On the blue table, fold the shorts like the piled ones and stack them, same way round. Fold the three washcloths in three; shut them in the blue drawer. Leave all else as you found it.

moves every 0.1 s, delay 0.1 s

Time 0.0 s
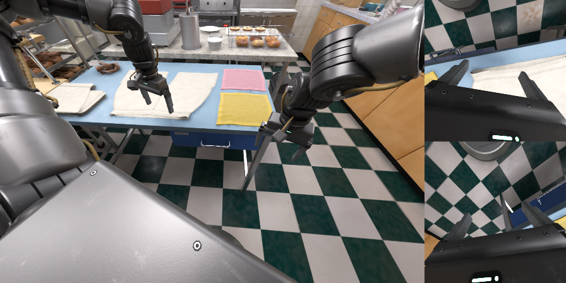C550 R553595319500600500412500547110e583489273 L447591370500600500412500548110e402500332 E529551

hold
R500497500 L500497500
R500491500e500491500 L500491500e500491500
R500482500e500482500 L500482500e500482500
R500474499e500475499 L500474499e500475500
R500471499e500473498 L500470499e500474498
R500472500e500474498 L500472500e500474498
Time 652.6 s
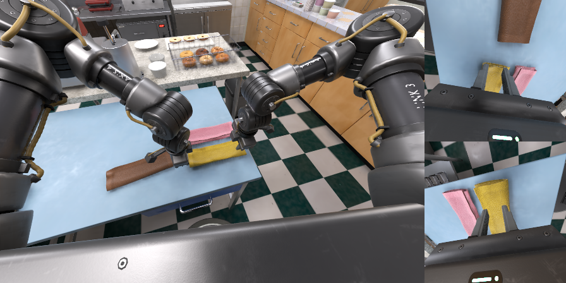C554 R528626337492597523528524407030e585530331 L471626320493597523472476593030e431522317 E494554

B430501505
B428501506
B429501507
B432501508
B436501508
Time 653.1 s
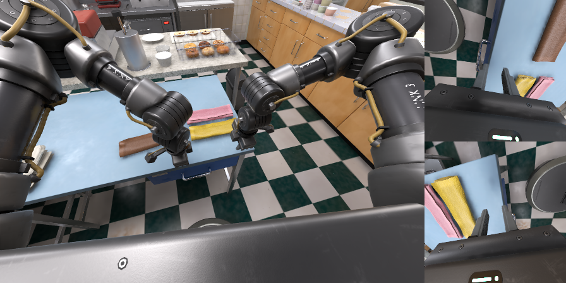C554 R528626337492597523528524407030e585530332 L471626320493597523472476593030e431522318 E494554

B441501508
B448501508
B456501508
B465501507
B474501506
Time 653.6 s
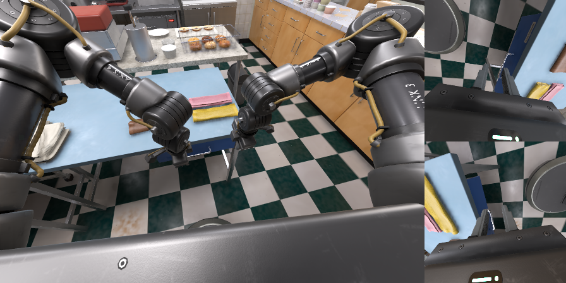C554 R528626338492597523528524407030e585530334 L471626320493597523472475593030e431522320 E494554

B484501504
hold
hold
hold
hold
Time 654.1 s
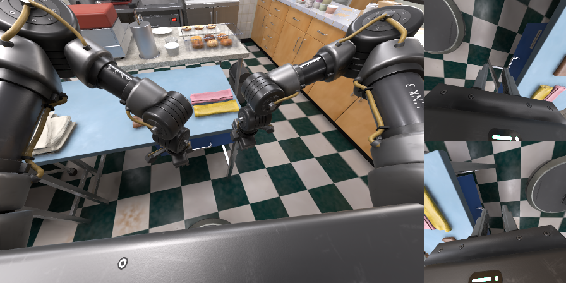C554 R528626337492597523528524407030e585530334 L471626320493597523472476593030e431522321 E494554

R500499499
hold
hold
hold
R496504502502501500500 L495498501499506501500 B500500500
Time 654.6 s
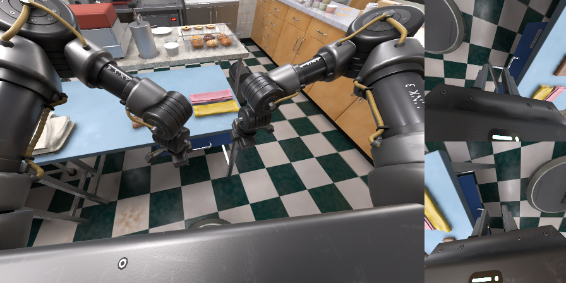C554 R528626337492597523528524407030e585530335 L471626320493597523472476593030e431522321 E494554

R491508502504501501500 L491496502499512502503
R488510502505501501500 L488495502499515503500
R488510502505501501500 L487495502499516503504
R489510503505501501500 L488495502499516503500
R491510503505502502500 L488495502498516503505
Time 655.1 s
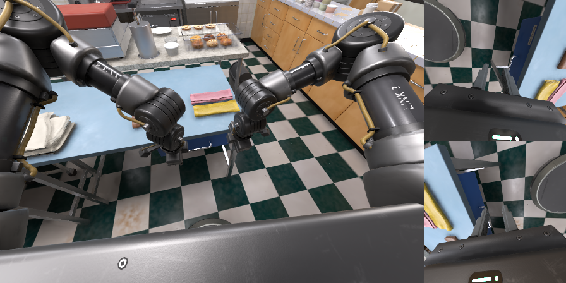C554 R523630339491595530526531409030e578534336 L466624321494597523495477597030e424521319 E494554

R490510503505502501500 L488495502498515503500
R490510503505502501500 L488495502499515503506
R488510503506501501500 L488495502499515503500
R489510503506501501500 L488495502499516503500
R489510503505502501500 L488495503498516503500
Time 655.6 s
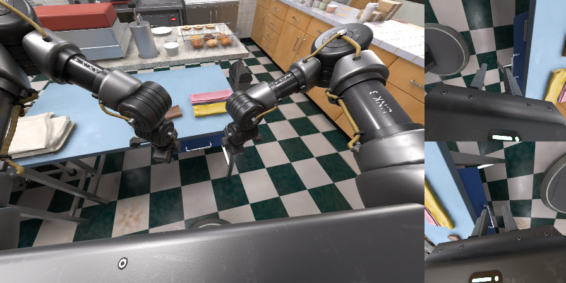C554 R518635340490592538523539411030e570539338 L461622322495597522519480596037e416519317 E494554

R489510503505502501500 L488495503499516503500e485494494
R488510503505502501500 L488495503499515503500
R488511503505501501500 L489495502499515503503
R488511504505501502500 L489496502498515503500
R488512504505501502500 L489497502498516503504
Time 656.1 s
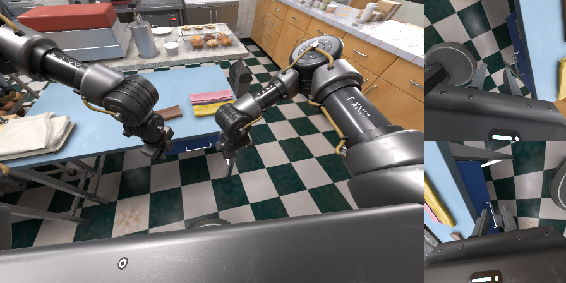C554 R512641342490588546519547414030e562545338 L455619323496598521547484587038e408517315 E494554

R487512504506501501500 L489497502499516503500
R486513505507501501500 L489496502499516503500
R485513505507500501500 L489496502500516503500
R485513505507500502500e480515497 L489497503500516504500
R484514506506500502500e481514497 L490497503499516504500
